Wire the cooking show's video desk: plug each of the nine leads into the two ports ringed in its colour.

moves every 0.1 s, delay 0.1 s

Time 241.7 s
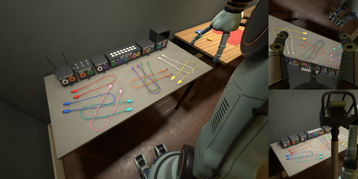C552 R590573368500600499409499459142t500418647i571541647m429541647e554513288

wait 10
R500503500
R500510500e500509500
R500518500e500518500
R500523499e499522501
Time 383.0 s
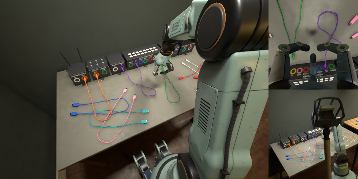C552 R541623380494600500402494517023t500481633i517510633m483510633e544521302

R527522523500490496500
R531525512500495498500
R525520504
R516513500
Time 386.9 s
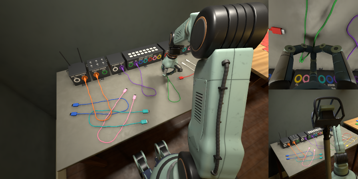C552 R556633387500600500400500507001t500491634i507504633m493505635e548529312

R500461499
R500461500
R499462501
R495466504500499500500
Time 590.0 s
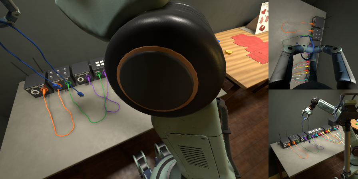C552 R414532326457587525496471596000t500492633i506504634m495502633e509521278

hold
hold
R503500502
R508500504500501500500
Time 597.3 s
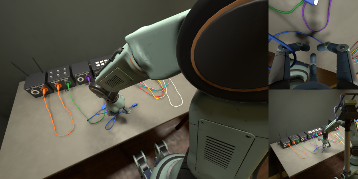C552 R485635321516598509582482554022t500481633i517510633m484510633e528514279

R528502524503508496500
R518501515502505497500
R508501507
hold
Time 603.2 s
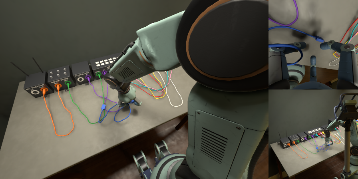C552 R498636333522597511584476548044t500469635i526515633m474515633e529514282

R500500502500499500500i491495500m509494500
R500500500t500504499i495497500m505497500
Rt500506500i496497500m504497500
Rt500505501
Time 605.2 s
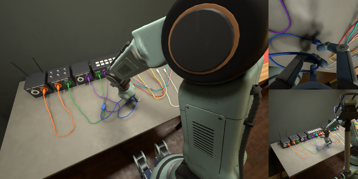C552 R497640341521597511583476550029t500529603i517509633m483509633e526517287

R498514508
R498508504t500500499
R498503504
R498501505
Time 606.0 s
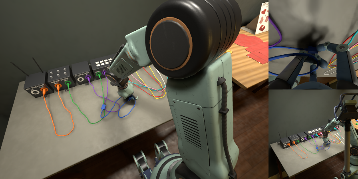C552 R494646347521597512583476550029t500529602i517509633m483509633e522522294

R498504504
R497504504
R498504503
R499504502t500500499
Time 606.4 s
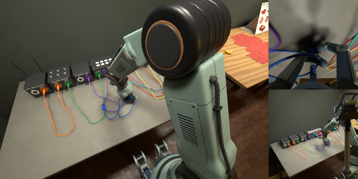C552 R493647349521597512583476550029t500529603i517509633m483509633e520523295

R499503501
R499499501
R500495500
R501490496
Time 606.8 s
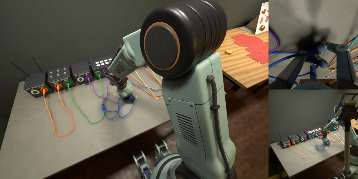C552 R493648349521597512583476550029t500529602i517509633m483509633e520524296

R502485491
R503480483
R505479475
R505483476
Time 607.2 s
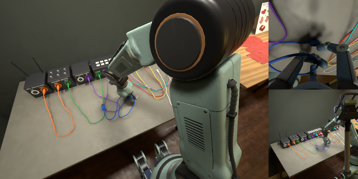C552 R494641344521597512583476550029t500529602i517509633m483509633e523520291

R504488484
R501494493
R500499498
hold
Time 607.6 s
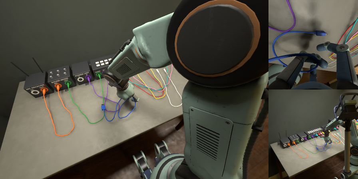C552 R495636338521597512583476550029t500529602i517509633m483509633e527516285

hold
hold
R500502503500496500500
R499505506500490500500
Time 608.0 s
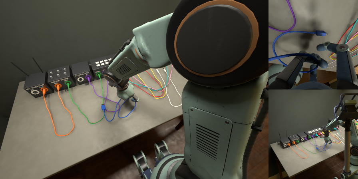C552 R495637339521597512582476552029t500529602i517509633m483509633e527516285

R499508511500483500500
R499511514500479500500
R499513513500480500500
R500513510500484500500
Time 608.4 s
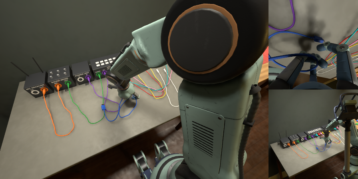C552 R495640343517597517567476570028t500528602i517509633m483509633e526517287

R500512505500491500500
R501509501501497501500
R503505498
R505503496500500500500i501500501
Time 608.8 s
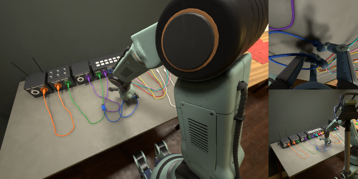C552 R495645345514597519558476578028t500529602i515510631m483509633e525519290

R505503496
R505503496
R505504496
R505505497
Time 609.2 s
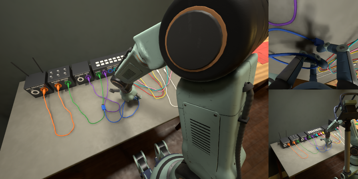C552 R497645343514597519558476578027t500529602i514510631m483509633e526518289

R504505497
R504506497
R503507498
R502508499
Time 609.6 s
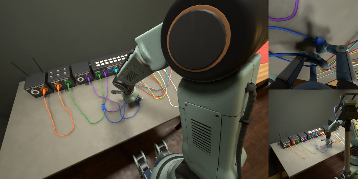C552 R499647342514597519558476578027t500529602i514509631m483509633e526518288

hold
R501500499
R500495499
R499489499
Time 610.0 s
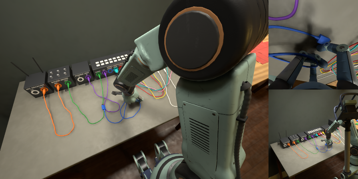C552 R500648342515597519558476578028t500529602i516509632m483509633e526518289

R495481498
R490476497
R490477498
R492483498t500500499
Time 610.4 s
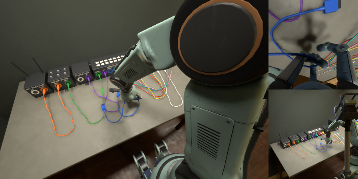C552 R497639341515597519558476578028t500528602i516509632m483509633e529516285

R495492499
R498498500
R500500500t500500501
hold
R500499500
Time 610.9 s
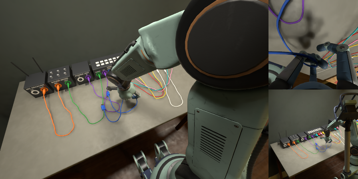C552 R495636340515597519558476578028t500529602i516509632m483509633e530514283

R497494499498500501500
R494486499496500502500
R492473499495500504500
R489462498494500505500
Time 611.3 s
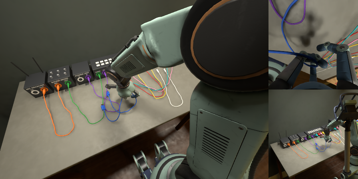C552 R493632340513598515559480579028t500528602i516509632m483509633e531514282

R487456498494500505500t500500499
R486454500494500504500
R486453501493500504500
R485452501493500504500t500500501
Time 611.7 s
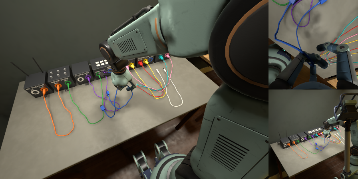C552 R487612339505600507560491580028t500529601i516509632m483509633e536511277

R484451502495500504500
R484451503497500503500
R485452504498500501500
R487454504
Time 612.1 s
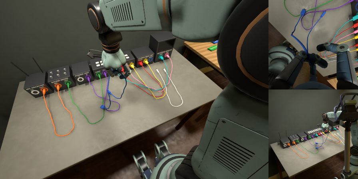C552 R480590340500600500560500580028t500529602i516509632m483509633e537510275

R491458505
R495462507
R498466508t500500499
R500469509
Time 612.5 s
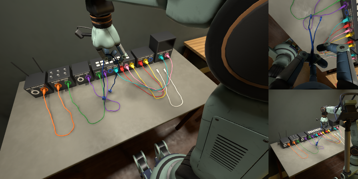C552 R477572343500600500560500580028t500529603i516509632m483509633e535511277

R502471509
R503471509
R506469511501500501500t500500501
R510467515502501502500
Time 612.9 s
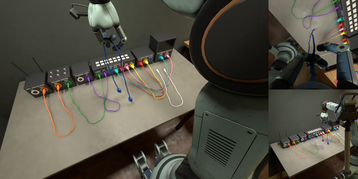C552 R478559347500600500560500580028t500528602i516509632m483509633e532513280

R514466517504501503500
R515468517505500503500
R512474513505500502500
R507484509504500501500t500500499
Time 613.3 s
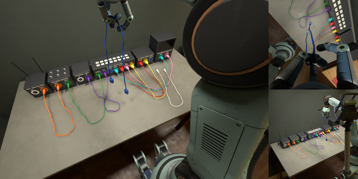C552 R483544354496600506560498580028t500528603i516509632m483509633e532514283

R503492505
Rt500500499
hold
hold
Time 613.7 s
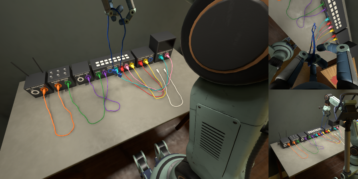C552 R485541356495600508560497580028t500528602i516509632m483509633e532514284

hold
hold
hold
hold
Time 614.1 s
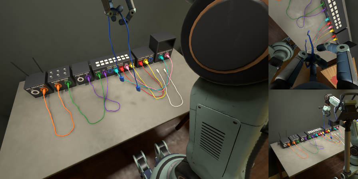C552 R485541356495600508560496580028t500528602i516509632m483509633e532514284

hold
hold
Rt500500499
hold
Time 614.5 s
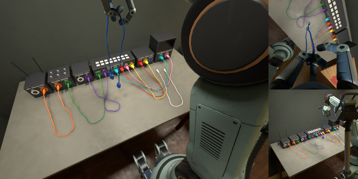C552 R485541356495600508560496580028t500528602i516509632m483509633e532514284

hold
Rt500500501
hold
hold
